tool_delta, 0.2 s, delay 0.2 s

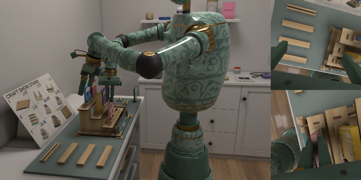R -140 449 1218, -5 95 -30, -99 1 17, 10. L -225 338 1069, -33 94 5, 16 0 99, 108. Base. Camera 636, -1 31 95, 100 2 0

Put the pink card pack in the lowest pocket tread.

R499501505500500500490 L500501500 B500500500
